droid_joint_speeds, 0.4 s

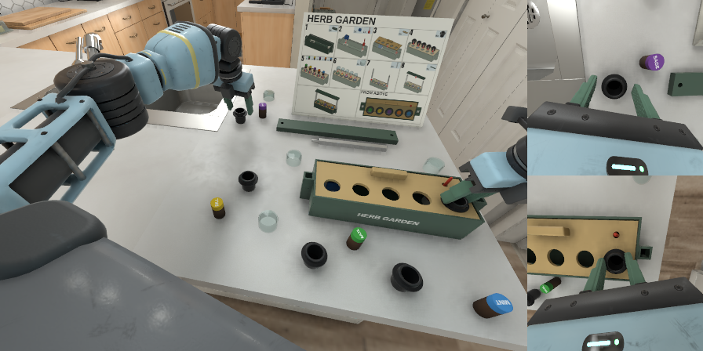R joints 125 42 -99 97 92 -73 26, 569 -186 1003, 23 15 -96, 49 -87 -2, 34. L joints 114 30 -90 38 88 -74 9, 722 383 963, 27 0 -96, 2 -100 0, 62. Torso joints 432. Base. Head 26 47. Camera 172 35 1341, 61 30 -73, 43 -90 0

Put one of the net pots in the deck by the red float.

[0.00, 0.00, 0.00, 0.00, 0.00, 0.00, 0.00, 0.58, 0.00, 0.02, 0.00, 0.05, -0.01, 0.01, 0.03, 0.86, 0.000, 0.000, 0.000, 0.000, 0.00, 0.00]
